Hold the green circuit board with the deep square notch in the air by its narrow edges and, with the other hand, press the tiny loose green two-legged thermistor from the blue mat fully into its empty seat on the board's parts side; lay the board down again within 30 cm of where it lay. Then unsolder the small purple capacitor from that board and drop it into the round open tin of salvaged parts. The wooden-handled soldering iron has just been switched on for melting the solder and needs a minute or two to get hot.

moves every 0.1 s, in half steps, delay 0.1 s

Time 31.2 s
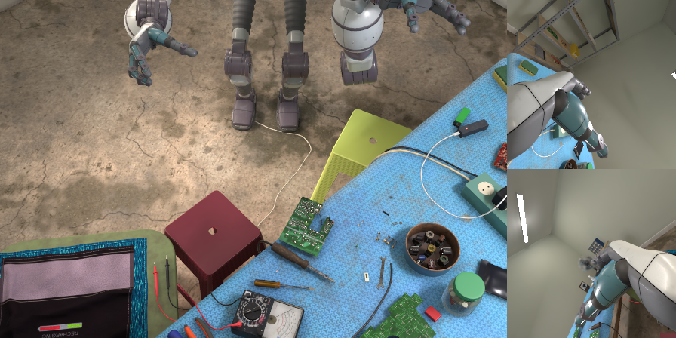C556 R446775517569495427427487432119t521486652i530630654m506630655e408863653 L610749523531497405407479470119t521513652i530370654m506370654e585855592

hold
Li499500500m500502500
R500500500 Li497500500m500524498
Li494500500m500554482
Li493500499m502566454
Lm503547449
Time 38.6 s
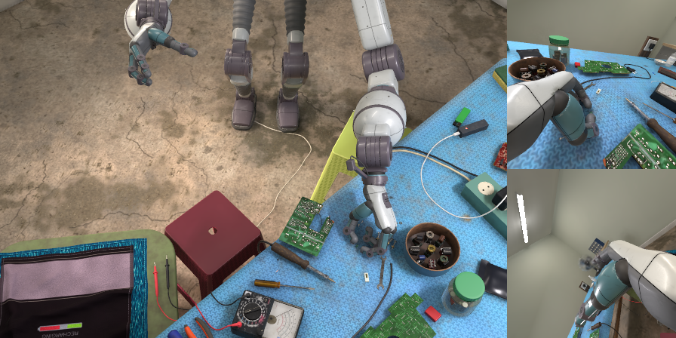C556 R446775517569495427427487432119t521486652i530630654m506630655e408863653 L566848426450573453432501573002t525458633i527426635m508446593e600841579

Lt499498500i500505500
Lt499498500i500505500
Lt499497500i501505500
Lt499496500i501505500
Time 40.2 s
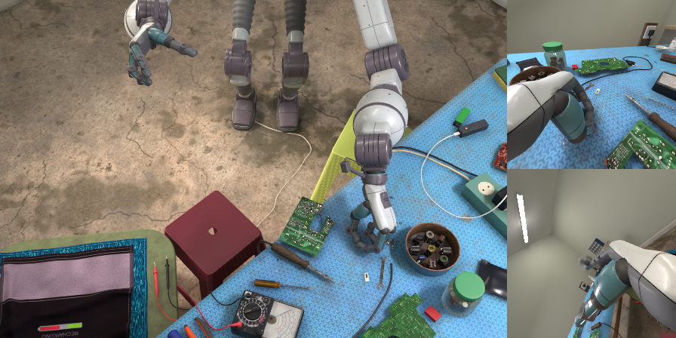C556 R446775517569495427427487432119t521486652i530630654m506630655e408863653 L566846426462587468438502578000t524454633i528434636m508446584e601832570

L498494498522512469500
L496494497522512469500t500498499
L496494497521512471500
L498496498519512471500
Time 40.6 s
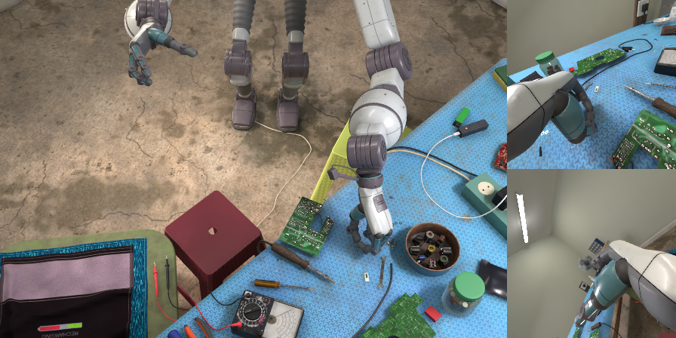C556 R446775517569495427427487432119t521486652i530630654m506630655e408863653 L566845426480597485445502584000t524455633i528434636m508445584e599822562

L498496498520512469500
L498496498520512467500m500500501
L496496497518512469500
L494498497516512468500
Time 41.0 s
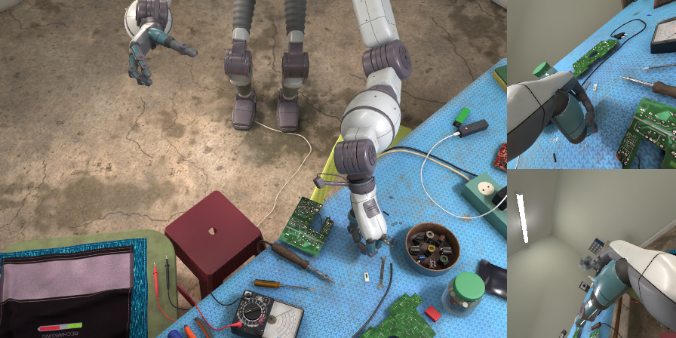C556 R446775517569495427427487432119t521486652i530630654m506630655e408863653 L567845426502600500454501589000t524454633i528434636m508445585e594814555

L496498497514512466500e478464476
L496498497512512466500
L496498497512512466500
L494500499514512466500
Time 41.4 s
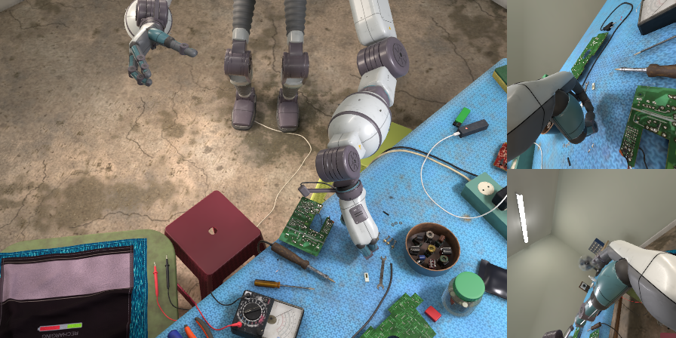C556 R446775517569495427427487432119t521486652i530630654m506630655e408863653 L567845426527596509462502593000t524454633i528434636m508445585e588807550

L496500499514512466500
L496502499512512466500
L496502497512512468500
L496508497512512466500
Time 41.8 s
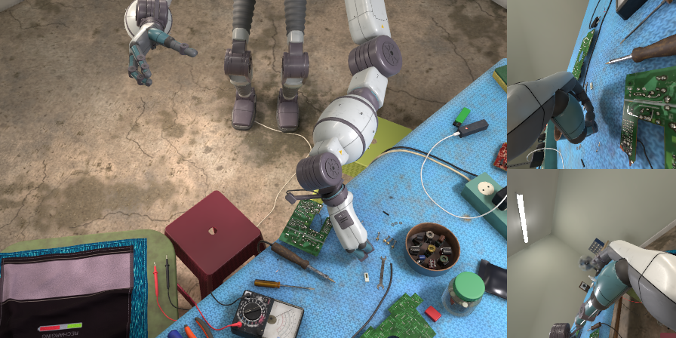C556 R446775517569495427427487432119t521486652i530630654m506630655e408863653 L567844426551585514471501596000t524454633i528434636m508445585e581803547

L494510499510512467500
L496510501506508479500
hold
hold
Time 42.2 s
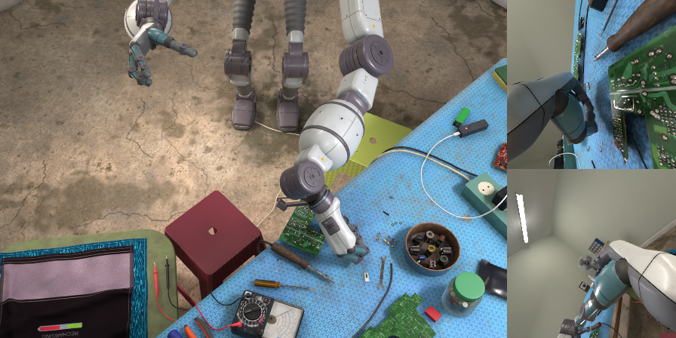C556 R446775517569495427427487432119t521486652i530630654m506630655e408863653 L567846426567572515478500597000t524454633i528434636m508445585e577802546

hold
L500500500500500498500
L498502498506504487500
L494504497513508474500
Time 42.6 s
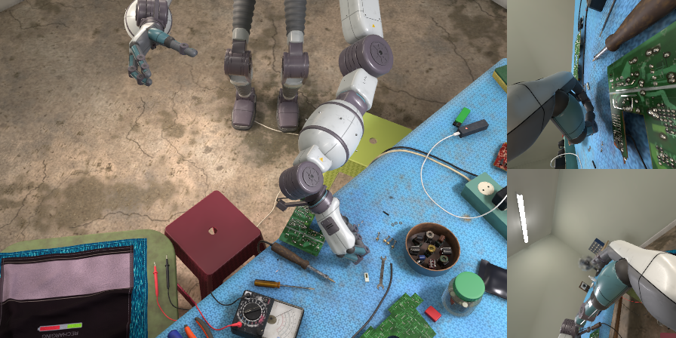C556 R446775517569495427427487432119t521486652i530630654m506630655e408863653 L567846426568571516478500598000t524454633i528434636m508445585e575801545

L492506499516510468500
L492506499518510467500
L494506499518510467500
L492504499518510467500
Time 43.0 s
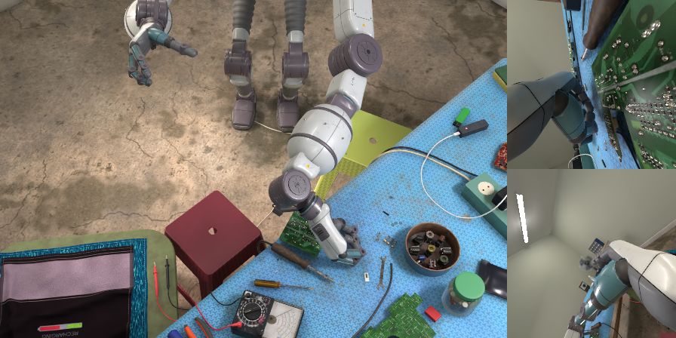C556 R447775517569495427427487432119t521486652i530630654m506630655e408863653 L567846426584551518484492598000t524454633i528434636m508445585e564798544

L494506499516510468500
L494506499516512468500
L496508499518512467500
L502498500494496509500
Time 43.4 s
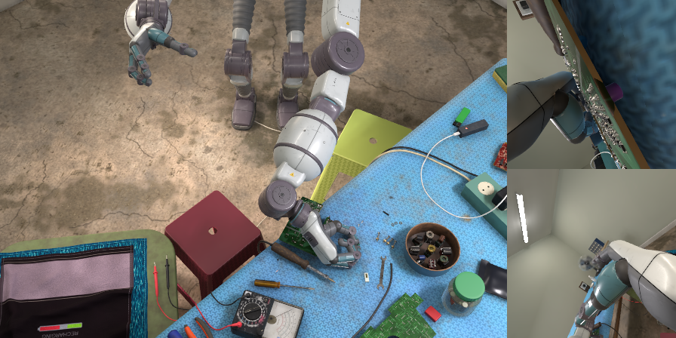C556 R446775517569495427427487432119t521486652i530630654m506630655e408863653 L566846425595527516489483598000t524454633i528434636m508445585e552797544

hold
hold
R500500500 L498504502
hold
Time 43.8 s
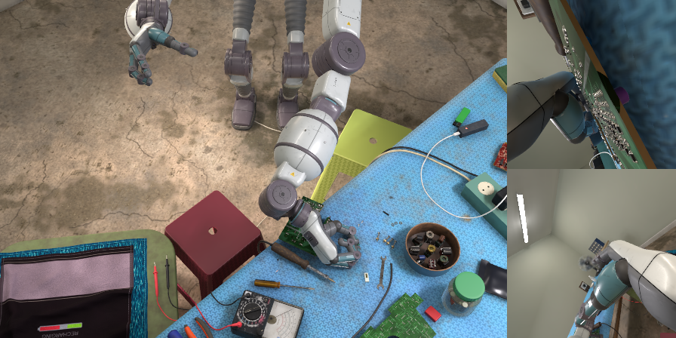C556 R446775517569495427427487432119t521486652i530630654m506630655e408863653 L566846426592535517487486598000t524454633i528434636m508445585e557797544

R500500500
L502500500499498504500
L502496500494496513500
L504496501490494521500
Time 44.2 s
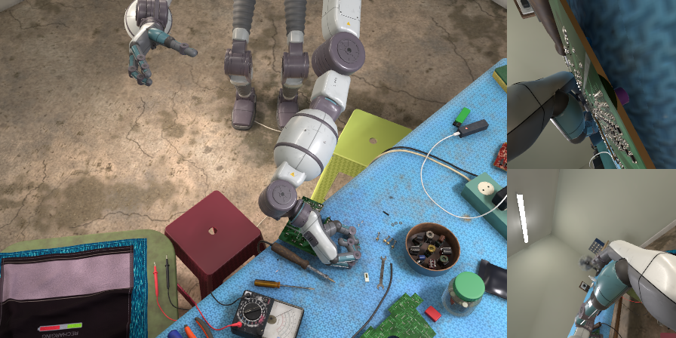C556 R446775517569495427427487432119t521486652i530630654m506630655e408863653 L566846426590539518486487598000t524454633i528434636m508445585e559797544

L506496501488494524500
L506496501488494524500
L506496501490494523500
L506496501490492523500
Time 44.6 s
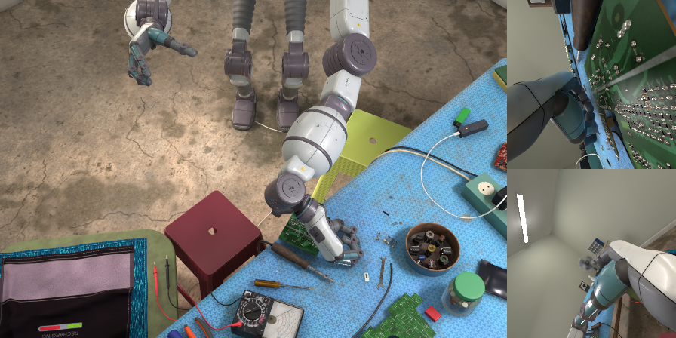C556 R446775517569495427427487432119t521486652i530630654m506630655e408863653 L567846426583553517484493598000t524454633i528434636m508445585e568799544

L504496501488492522500
L504496501488492522500
L504498503490494523500
L506496501490494521500
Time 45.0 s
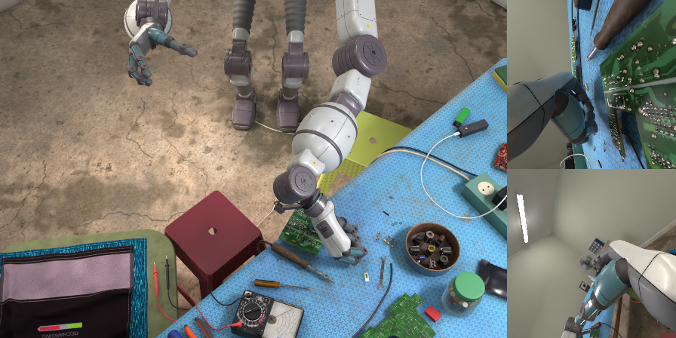C556 R446775517569495427428487432119t521486652i530630654m506630655e408863653 L567846426572568516479498598000t524454633i528434636m508445585e575802546

hold
R500500500
hold
hold
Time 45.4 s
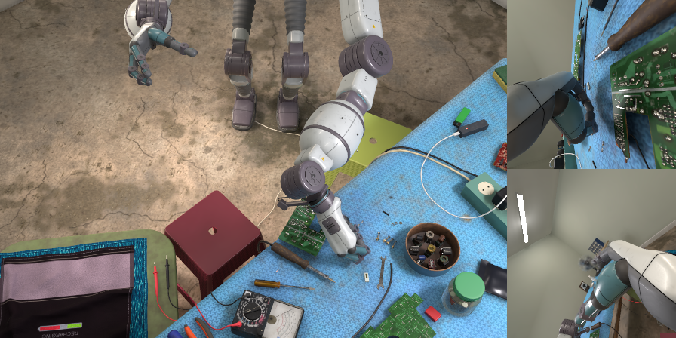C556 R446775517569495427427487432119t521486652i530630654m506630655e408863653 L567845426566573516478500597000t524454633i528434636m508445585e577802546

L500502500
L500506500
L498508500
L500510500
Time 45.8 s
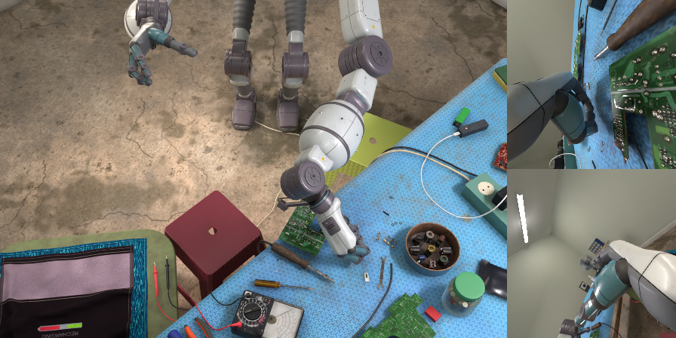C556 R446775517569495427427487432119t521486652i530630654m506630655e408863653 L568846426566573516477500597000t524454633i528434636m508445585e576803546

L500508500
L500508500
L500508500
L500500500
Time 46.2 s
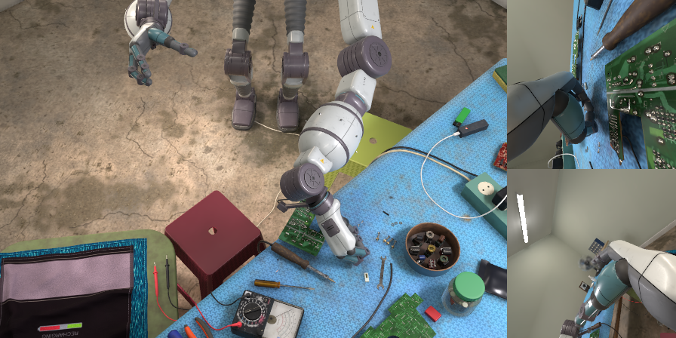C556 R446775517569495427427487432119t521486652i530630654m506630655e408863653 L567847426566573515478500597000t524454633i528434635m508445585e576803546

hold
hold
hold
hold
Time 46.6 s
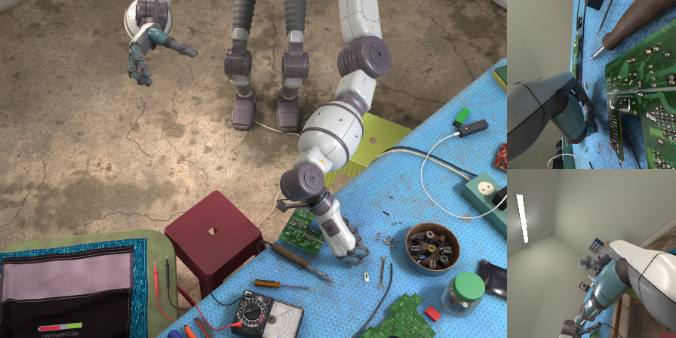C556 R446775517569495427427487432119t521486652i530630654m506630655e408863653 L567847426566573516478500597000t524454633i528434636m508445585e576803546

hold
hold
L500502500
hold
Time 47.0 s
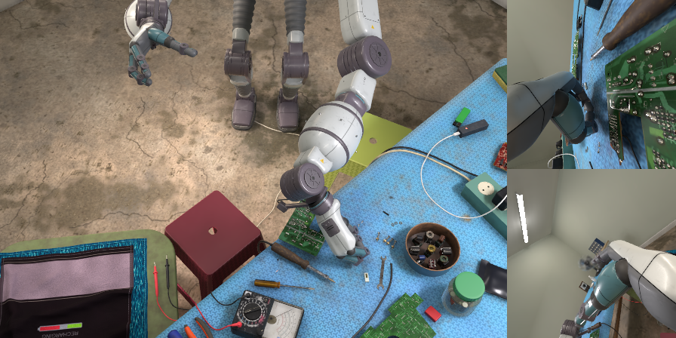C556 R446775517569495427427487432119t521486652i530630654m506630655e408863653 L567847426566573516478500597000t524454633i528434636m508445585e576803546

hold
Lt500499500i500501500
Lt500501500i500501500
Li500499500
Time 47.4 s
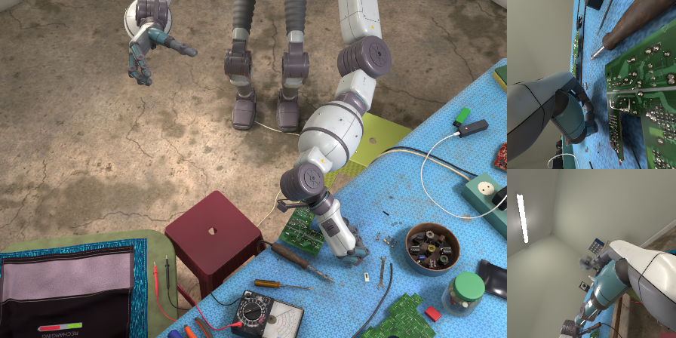C556 R446775517569495427427487432119t521486652i530630654m506630655e408863653 L567847426566573515478500597000t524455633i528434636m508445585e576803546

Lt500501500
Lt500501500i500498500
L500502500t500501500i500498500
Lt500505500i499493500
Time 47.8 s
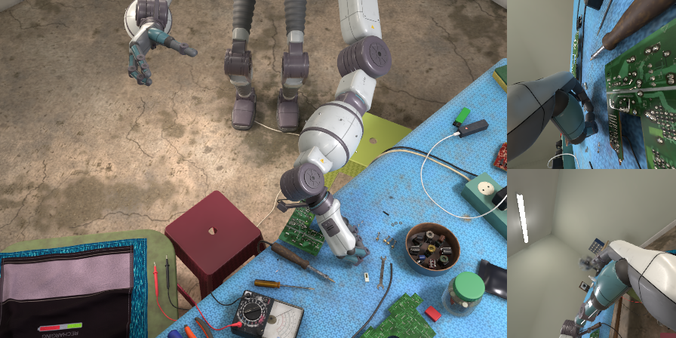C556 R446775517569495427427487432119t521486652i530630654m506630655e408863653 L567847426566573516478500597000t524456633i528433635m508445585e576803546

Li498489500m500500503
Lt500503500i498489500m500501504
Lt500499500m500501505
Lm500501504
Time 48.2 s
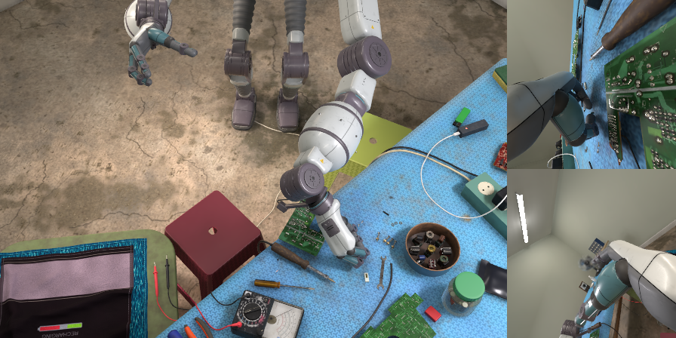C556 R446775517569495427427487432119t521486652i530630654m506630655e408863653 L567848426566573516478500597006t524460633i526422635m508446589e576803546

Li500499501m500500503
Li500503501m500499502
Li500504500
hold
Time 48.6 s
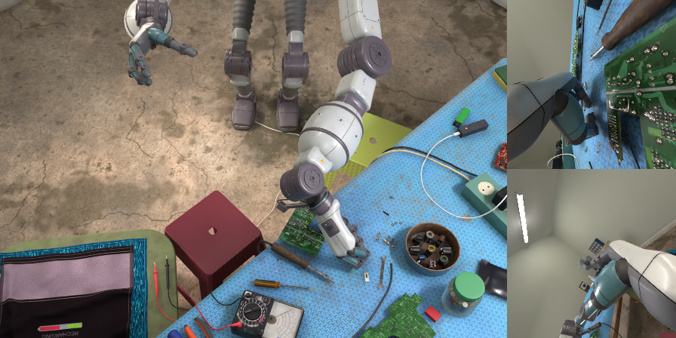C556 R446775517569495427427487432119t521486652i530630654m506630655e408863653 L567848426566573515478500597004t524459633i526422636m508446592e576803546

R508502491499494506500 L502496500499500508500t500505500i500496500
R521506475497486518500 L502488500496500522500t500506500i499494500
R531510465495480526500 L504484501493500529500
R533512461495478530500 L504486503492500533500i500499500
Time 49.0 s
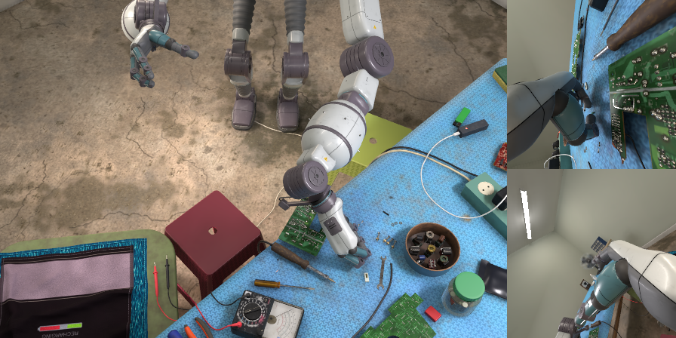C556 R451776513575502434435479427119t521486652i530630654m506630655e397857650 L567846426557581513478500597011t524464633i526419635m508446593e581805548

R531510461495476530500 L505492505494500533500
R531510461495476530500 L505494505494500533500
R531510461497478530500 L505498505492500533500
R533510461497478530500 L505500505492500533500
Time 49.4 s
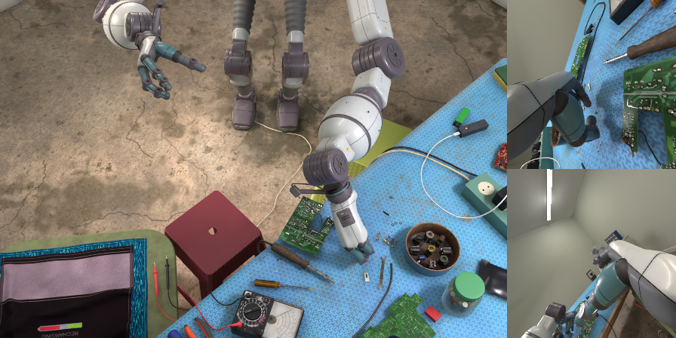C556 R457779506582515445452465419119t521486652i530630654m506630655e376839642 L567845427538592509478500598012t524465633i526419635m508446593e590810552

R536510460495476528500 L505500505492500533500
R534510459495476528500 L503500505494500533500
R531510461495478530500e446390439 L505502505494500533500e533522522
R529508463495480530500e462402438 L505502505492500531500
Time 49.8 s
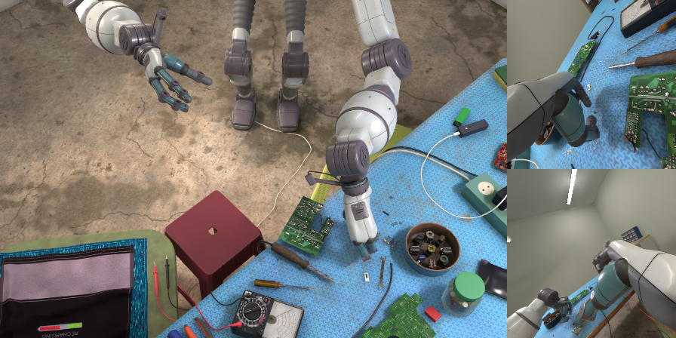C556 R466782497586533460478453414119t521486652i530630654m506630655e362816630 L567845428511599503478500598012t524465633i526419635m508446593e597815556

R531510463497478528500e475410437 L505504505492500531500
R531510461497478528500e490422433 L505502505494500533500
R534508459495478530500e506448432 L505502505494500533500
R538508460495478530500e523476429 L505504505492500533500
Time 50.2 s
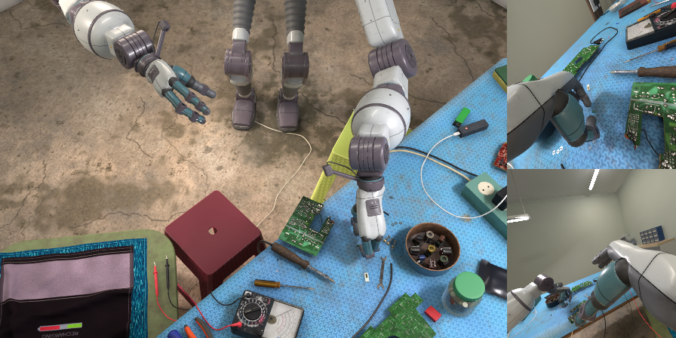C556 R472785491583547471499449414119t521486652i530630654m506630655e360801616 L567845428491600498478500598012t524465633i526419635m508446593e602820562

R540510460495478530500 L505504505492500533500
R540510460495478530500 L505504505494500533500
R537510462495478530500 L503502505494500533500
R537510462495478530500 L501504506492500533500
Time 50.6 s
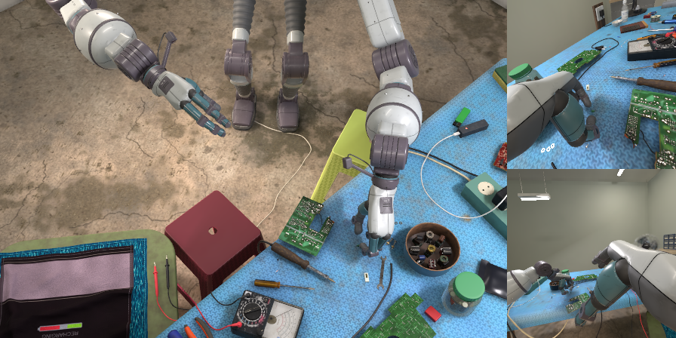C556 R480788483575563482524448418119t521486652i530630654m506630655e368800600 L567845429467594493478499598012t524465633i526419635m508446593e605826567

R539510462495478530500 L503504505492500533500
R539508462495478530500 L503506505492500535500
R539510462495478530500e549470430 L503506505492500535500
R541512463495478530500 L503506507492500533500
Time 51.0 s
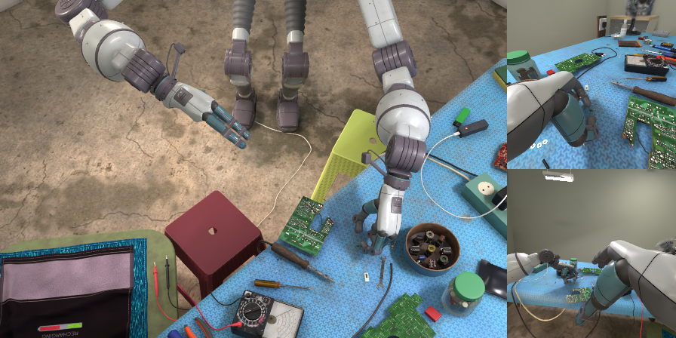C556 R488791475562578491549453426119t521486652i530630654m506630654e379796585 L567845430445583488478500598012t524465633i526419635m508446593e606833573

R541510463495478528500 L501504504495500528500
R541510463495478528500
R539512462495480530500 L500500498499500504500
R539510462495480530500
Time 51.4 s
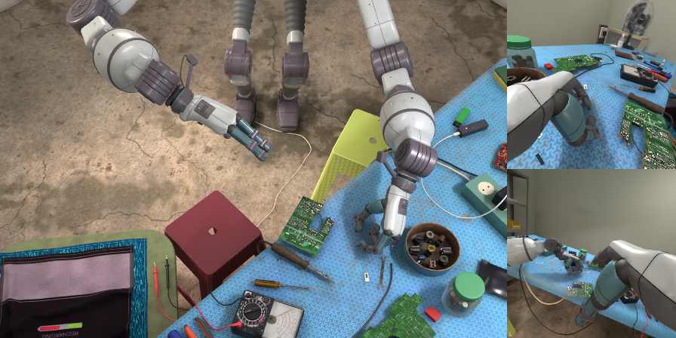C556 R496794468546589498569463438119t521486652i530630654m506630654e392789571 L567845431433573485478500598012t524465633i526419635m508446593e605835575

R541510465495478530500
R543512465495478530500
R543514465495478530500
R543512463495478530500e576448453
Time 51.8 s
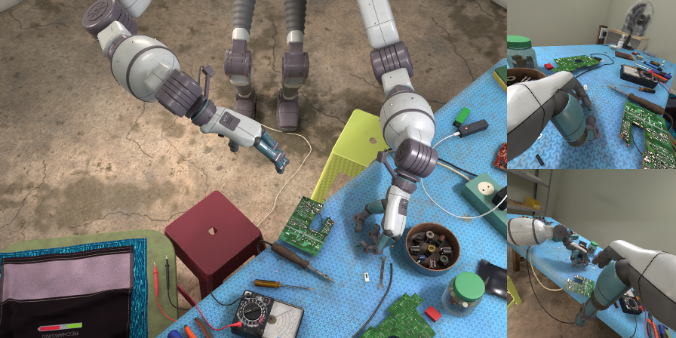C556 R504797460526597500585477452119t521486652i530630654m506630654e408781559 L567845430433573485478500598012t524465633i526419635m508446593e605835575

R541512467493480529500
R536510470493482525500 L502500502
R527508476496486520500
R514504488 L500500500
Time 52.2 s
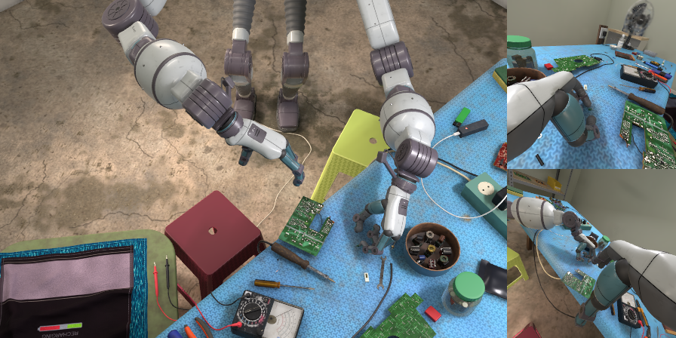C556 R511800453507600499594493466119t521486652i530630654m506630654e423772550 L567845431433573485478500598012t524465633i526419635m508446593e605836575

R503500496497498504500
hold
L500498500
R502500500 L500500500
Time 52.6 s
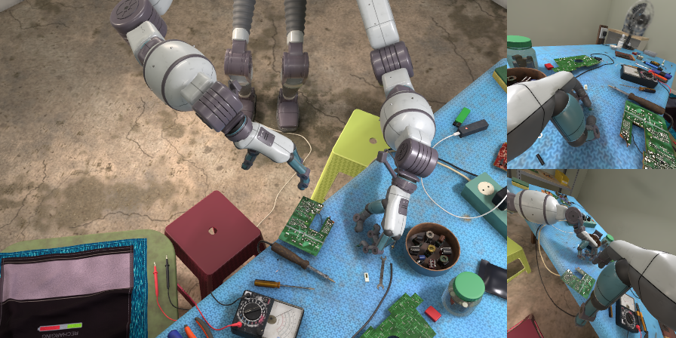C556 R512800452504600498595496468119t521486652i530630654m506630654e424771550 L567845431433573485478500598012t524465633i526419635m508446593e605835575

R502502500
hold
R502500500
hold
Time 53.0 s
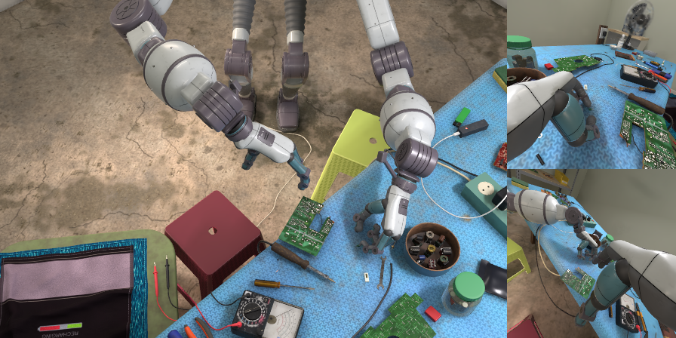C556 R512800452504600498595496468119t521486652i530630654m506630654e424772550 L567845431433573485478500598012t524465633i526419635m508446593e605836575

hold
hold
L501504492500512500500
L503506484500522500500
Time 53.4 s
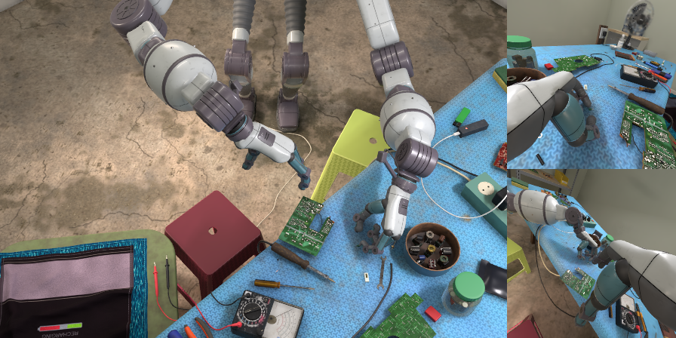C556 R512800452504600498595496468119t521486652i530630654m506630654e424772550 L567845431433573486479500598012t524465633i526419635m508446593e605834574

L503506482500524500500
L502506486500520500500
L502502490500516500500
L501500492500512500500
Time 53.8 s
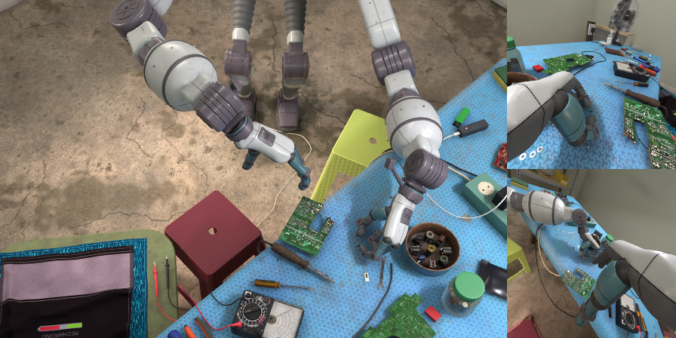C556 R512800452504600498595496468119t521486652i530630654m506630654e424772550 L567847428432573497495500600012t524465633i526419635m508446593e604827567

hold
L500502498500502500500
L500500500
hold
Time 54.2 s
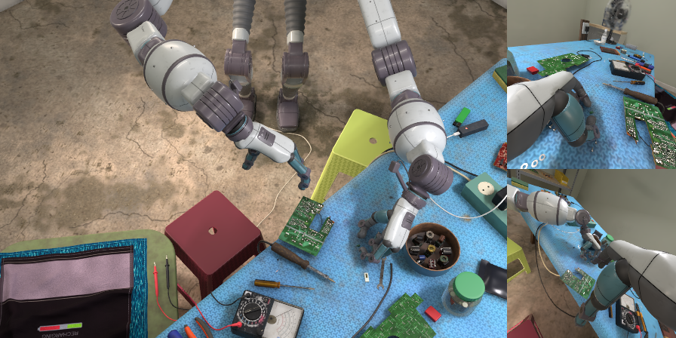C556 R512800452504600498595496468119t521486652i530630654m506630654e424772550 L567847427432573500500500600012t524465633i526419635m508446593e603825566

hold
hold
L500500498
L499502496500502500500t500497499i500503499m500500499
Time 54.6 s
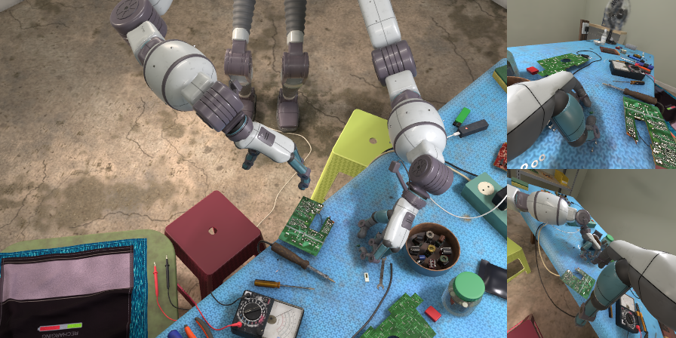C556 R512800452504600498595496468119t521486652i530630654m506630654e424772550 L567847427432573500499500600012t524465633i526419635m508446593e603825566

L497504495t500498500i500502500m500500501
L497504495500502500500t500499500i500501500m500500501
L497506495500502500500t500498499i500502499m500500498
L498506498t500499500i500501500m500500499
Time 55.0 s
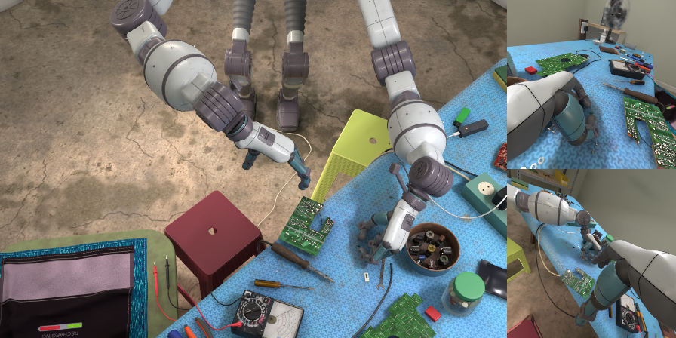C556 R512800452504600498595496468119t521486652i530630654m506630654e424772550 L567848426432573501501500600009t524462633i526421635m508446593e602824564

L500508500t500501500i500502500
L500508500t500501501i500500501m500500502
L500510500t499500500i500501499m500500501
L500500500t499499501i500499500
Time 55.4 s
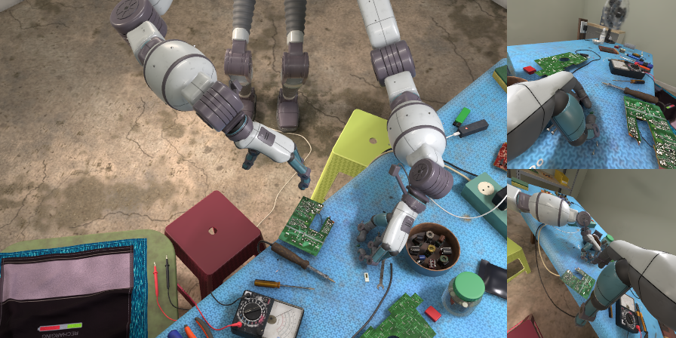C556 R512800453504600498595496468119t521486652i530630654m506630654e424772550 L567848426432573501501500600007t525462632i526423635m509446593e602824564

hold
Lt499500501
hold
hold
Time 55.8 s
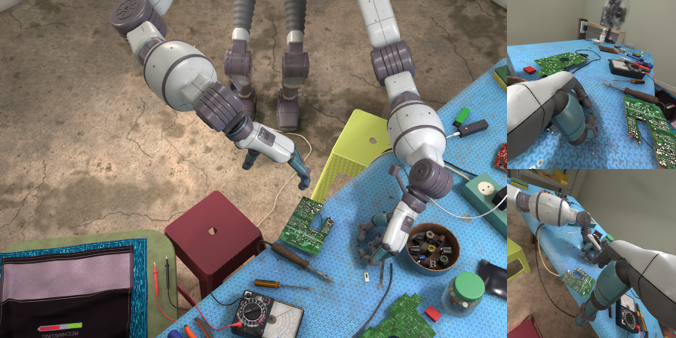C556 R512800452504600498595496468119t521486652i530630654m506630654e424772550 L567848426432573501501500600007t524461633i526422635m509446593e602824564

hold
Lt500499500i500501500
Lt500495500i501505500
hold
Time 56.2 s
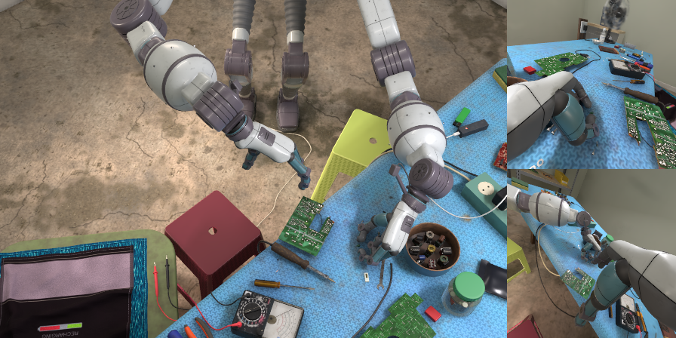C556 R512800452504600498595496468119t521486652i530630654m506630654e424772550 L567848426432573501501500600006t524461633i526422635m509446593e602824564

Li500505500
Lt499497500i500505500
hold
Lt499497500i500505500
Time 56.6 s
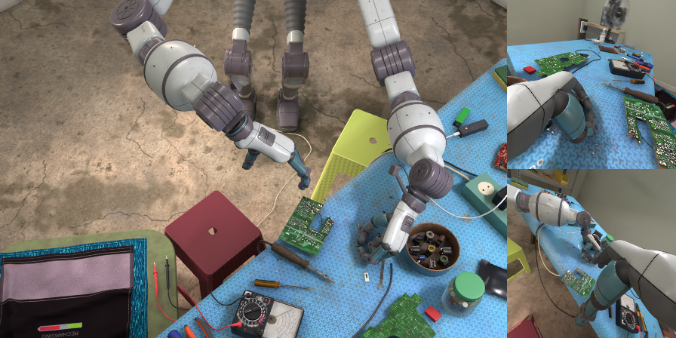C556 R512800452504600498595496468119t521486652i530630654m506630654e424772550 L567848426432573501501500600000t525456633i527429635m509446593e602824564

L500504498t500497500i501505500
Lt500496500
Lt499496500
Lt499500499
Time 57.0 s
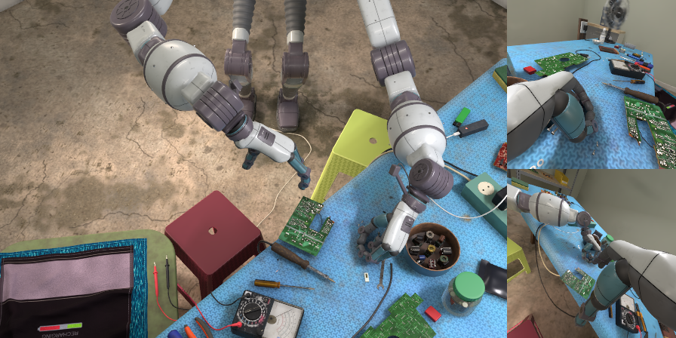C556 R512800453504600498595496468119t521486652i530630654m506630654e424772550 L567848426432573501501500600000t525453633i528433636m509446593e602824564

Lt499499498i500502498m500500497
Lm500501496
L500500500500502502500t499498499i500503499m500500496
L500498500499502504500m500500496
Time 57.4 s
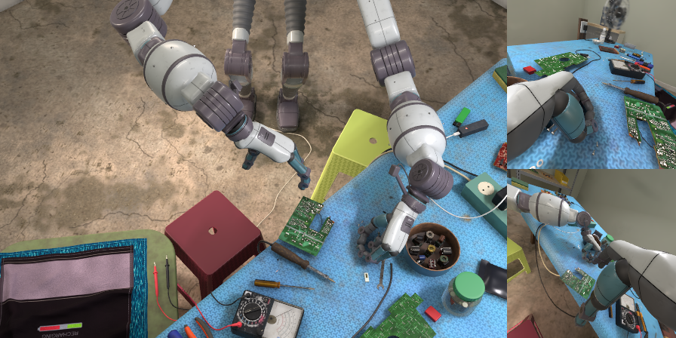C556 R512800452504600498595496468119t521486652i530630654m506630654e424772550 L567848426432573501501500600000t525453632i528434635m509446590e602824564

L500498500499500506500t500498500m500500496
L498498500i500502499m500500497
L496498501501500504500
L496498499501500506500
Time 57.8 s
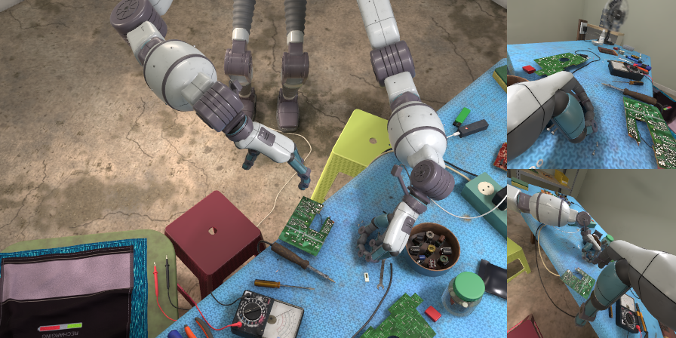C556 R512800452504600498595496468119t521486652i530630654m506630654e424772550 L566848426429570501502500600000t524453633i528434635m509446585e602824564

L498498500
L498498500499500504500
L498500502501500504500
L496502501501500504500
